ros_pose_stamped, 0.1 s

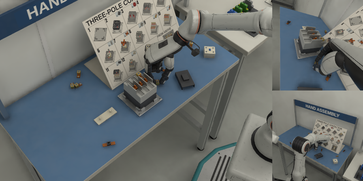R 561 -13 25, -8 16 -98, 89 45 0, 0, tips 21 51 177, 22 83 178, 9 62 99, -14 57 88, -30 57 79. Base. Camera 230 835 1115, 28 -55 -79, -89 -45 0
pose: {position: {x: 0.5613, y: -0.0129, z: 0.0247}, orientation: {x: -0.521, y: -0.849, z: -0.046, w: 0.076}}
gripper: {position: 0.0000}
thumb: {thumb_x: 0.0211, thumb_y: 0.0515, thumb_z: 0.1767}
index: {index_x: 0.0224, index_y: 0.0829, index_z: 0.1778}
middle: {middle_x: 0.0092, middle_y: 0.0622, middle_z: 0.0987}
ring: {ring_x: -0.0139, ring_y: 0.0569, ring_z: 0.0880}
little: {little_x: -0.0298, little_y: 0.0567, little_z: 0.0790}
base: {forward: 0.0000, left: 0.0000, turn_left: 0.000}

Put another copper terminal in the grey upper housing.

pose: {position: {x: 0.5610, y: -0.0132, z: 0.0375}, orientation: {x: -0.521, y: -0.849, z: -0.046, w: 0.076}}
thumb: {thumb_x: 0.0214, thumb_y: 0.0564, thumb_z: 0.1755}
index: {index_x: 0.0226, index_y: 0.0783, index_z: 0.1766}
middle: {middle_x: 0.0093, middle_y: 0.0626, middle_z: 0.0948}
ring: {ring_x: -0.0140, ring_y: 0.0573, ring_z: 0.0854}
little: {little_x: -0.0295, little_y: 0.0572, little_z: 0.0773}
base: {forward: 0.0000, left: -0.0001, turn_left: 0.000}
